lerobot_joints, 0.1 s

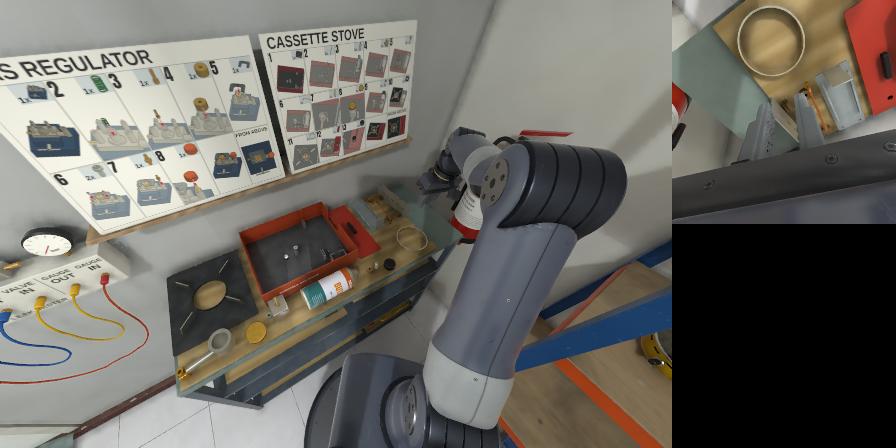R joints 2 37 67 9 69 -33, 603 13 1002, 12 13 -98, -48 87 6, 22. Torso joints 473. Base. Camera 18 171 1497, 65 15 -75, 23 -97 0
{"j1.pos": 1.9, "j2.pos": 37.5, "j3.pos": 67.2, "j4.pos": 8.6, "j5.pos": 68.8, "j6.pos": -33.2, "grip.pos": 20, "t1.pos": 473.3, "forward.pos": 0.0, "left.pos": 0.0, "turn_left.pos": 0.0}

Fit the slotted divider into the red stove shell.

{"j1.pos": 0.3, "j2.pos": 45.3, "j3.pos": 58.8, "j4.pos": 10.3, "j5.pos": 67.7, "j6.pos": -37.2, "grip.pos": 20, "t1.pos": 473.3, "forward.pos": 0.0, "left.pos": 0.0, "turn_left.pos": 0.0}
